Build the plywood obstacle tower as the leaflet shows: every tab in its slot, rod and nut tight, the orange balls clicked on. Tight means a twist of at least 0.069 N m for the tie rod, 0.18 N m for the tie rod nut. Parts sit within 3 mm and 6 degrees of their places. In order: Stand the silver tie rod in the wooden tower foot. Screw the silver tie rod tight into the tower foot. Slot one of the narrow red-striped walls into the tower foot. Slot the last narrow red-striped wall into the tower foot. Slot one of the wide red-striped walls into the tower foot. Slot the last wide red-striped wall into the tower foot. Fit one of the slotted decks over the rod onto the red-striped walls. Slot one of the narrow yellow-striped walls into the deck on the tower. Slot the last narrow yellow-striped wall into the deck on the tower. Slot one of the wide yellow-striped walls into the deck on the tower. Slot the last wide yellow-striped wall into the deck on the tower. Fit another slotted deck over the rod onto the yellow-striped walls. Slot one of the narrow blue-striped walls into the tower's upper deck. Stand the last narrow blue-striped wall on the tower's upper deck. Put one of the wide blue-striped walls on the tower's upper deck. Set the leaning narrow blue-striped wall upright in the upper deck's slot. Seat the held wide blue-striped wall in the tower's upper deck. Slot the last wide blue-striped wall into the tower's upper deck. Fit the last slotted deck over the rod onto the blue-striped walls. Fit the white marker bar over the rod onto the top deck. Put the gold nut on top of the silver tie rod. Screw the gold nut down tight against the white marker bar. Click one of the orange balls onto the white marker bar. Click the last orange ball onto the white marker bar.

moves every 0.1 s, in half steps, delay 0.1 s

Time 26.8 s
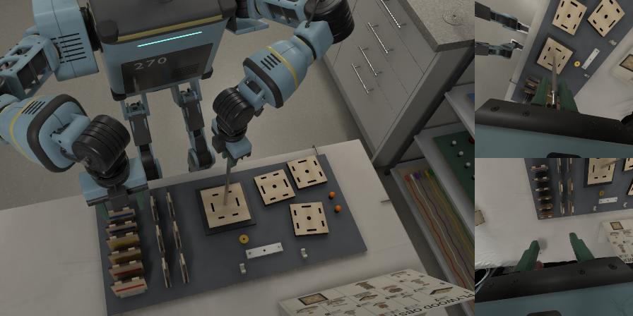C558 R458701344503600494592500538060e390669383 L511735399500600502555502416021e561655449

L502498499500474500500e432436512
L502498499500474500500e437448513
L502500499500482500479e446462510
L502500499500530500500
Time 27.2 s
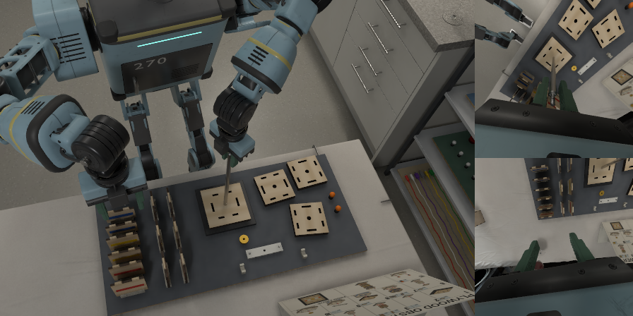C558 R458700344503600494592500538060e390669383 L511735399499600502571502430021e546640452

L498500501500582500500e542528494
L502500499501608502500e576558489
L501500497501612502500
L501500497501612502500
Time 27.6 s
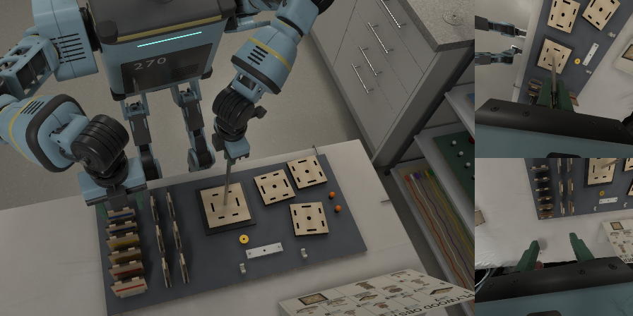C558 R458700344503600494592499538060e390669383 L511735399500600502531502405011e551644451

L501500497501610502500
L502500499503612501500
L502500499503612501500
L502500499503610501500
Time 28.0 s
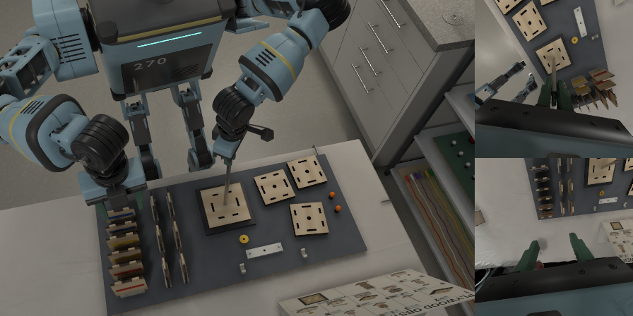C558 R458700344503600494592499538060e390669383 L511735399500600501451501413011e559652450

L502500499503610501500
L502500499503610501500
L502500499503610501500
L500500500502610499500e511522496
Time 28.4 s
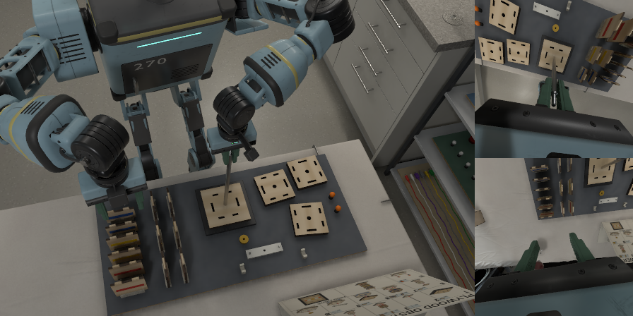C558 R458700344503600494592499538060e390669383 L511735399500600501402500478011e564659449

L500500500502610499500
L502500499502610499500
L502500499502612499500
L500500500501610502500e507518496
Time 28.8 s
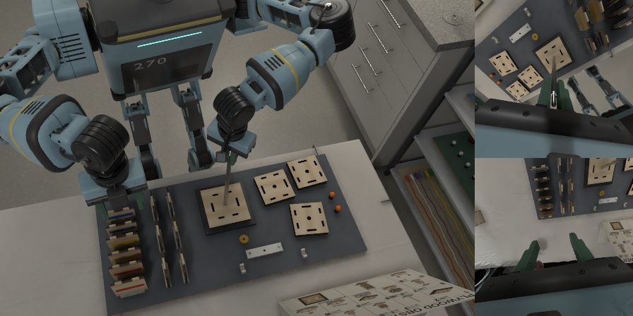C558 R458700344503600494592499538060e390669383 L511735399500600501418499558011e567664448

L499500498501610502500
L499500498501612502500
L500500500501610502500
L500500500501610502500e505520496
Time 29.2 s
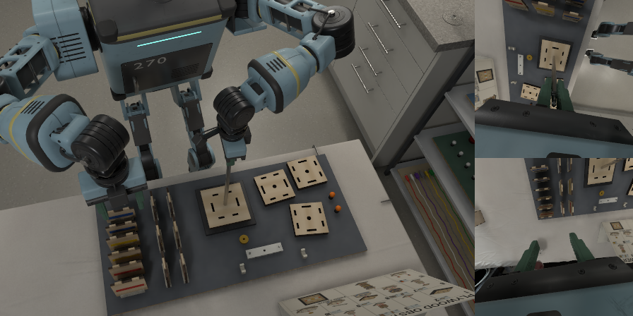C558 R458700344503600494592500538060e390669383 L511735399500600501488499599011e568669447

L499500498501612502500
L499500498503610501500
L499500498503610501500e504514499
L500500500503610501500
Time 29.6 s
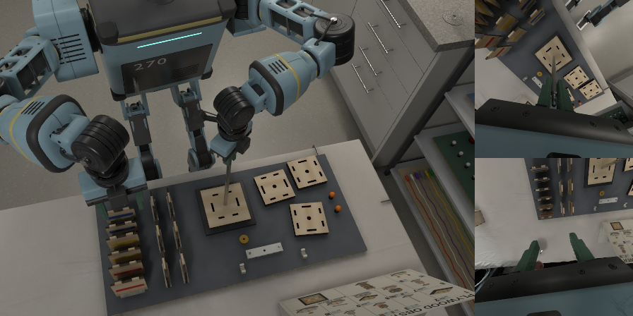C558 R458700344503600494592500538060e390669383 L511735399500600501565499576011e570674447

L500500500501612502500
L499500498503612501500
L499500498503602501500e499510496
L500500500501564502500
